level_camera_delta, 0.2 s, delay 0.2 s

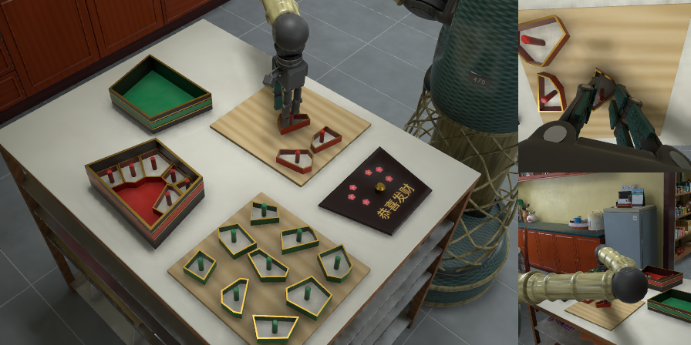R 73 966 1113, 0 100 1, -48 -1 88, 28. Base. Camera 1049, 0 74 67, 100 0 0

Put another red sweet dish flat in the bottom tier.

R500517500500500500500 B500500500
